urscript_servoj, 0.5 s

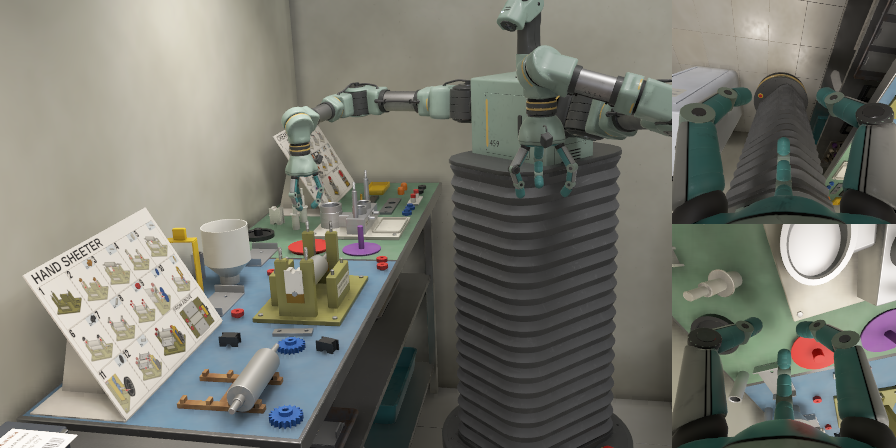R joints 93 71 -98 95 -122 102 87, 454 -470 101, -1 0 -100, 9 100 0, 41, tips 0 -36 146, 21 12 147, -21 13 146. L joints 111 72 -85 123 -121 137 -7, 347 355 270, -1 0 -100, 98 -18 -1, 82, tips 0 49 147, 42 -24 147, -42 -25 147. Torso joints 388. Base. Camera 1485 1450 669, -49 -83 -28, -85 52 -7
servoj([1.6170, 1.2361, -1.7079, 1.6557, -2.1225, 1.7870, 1.5211]) # right
rq_move(181) # right
set_thumb([0.000, -0.036, 0.146]) # right
set_index([0.021, 0.012, 0.147]) # right
set_middle([-0.021, 0.013, 0.146]) # right
servoj([1.9424, 1.2578, -1.4870, 2.1487, -2.1186, 2.3835, -0.1252]) # left
rq_move(109) # left
set_thumb([0.000, 0.049, 0.147]) # left
set_index([0.042, -0.024, 0.147]) # left
set_middle([-0.042, -0.025, 0.147]) # left
set_torso([0.388])
set_base([0.000, 0.000, 0.0000])

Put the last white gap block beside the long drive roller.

servoj([1.6190, 1.2327, -1.7079, 1.6603, -2.1257, 1.7908, 1.5275]) # right
rq_move(182) # right
set_middle([-0.022, 0.013, 0.146]) # right
servoj([1.9422, 1.2638, -1.4910, 2.1431, -2.1213, 2.3825, -0.1365]) # left
rq_move(108) # left
set_base([-0.022, -0.042, 0.0654])
